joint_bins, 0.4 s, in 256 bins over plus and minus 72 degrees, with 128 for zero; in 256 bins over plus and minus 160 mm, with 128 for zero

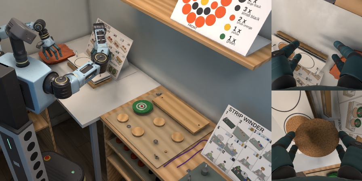R joints 90 14 -75 56 81 -103 81, 588 -99 144, 0 -1 -100, 77 -64 0, 97, tips 19 -57 131, 19 57 131, -19 57 131, -19 -57 132. L joints 98 62 -85 117 -73 83 145, 427 169 159, 3 -31 -95, 1 95 -31, 77, tips 19 47 131, 19 -47 131, -19 -47 131, -19 47 131. Torso joints 609. Base. Camera -794 -1158 1257, 68 39 -63, 50 -86 1

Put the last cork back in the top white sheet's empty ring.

128 128 128 128 128 128 128 188 128 128 128 128 128 128 128 128 128 128 128 128 128 128 128 128 128 128 128 176 128 128 128 128 128 128 128 128 128 128 128 128 128 125 112 149
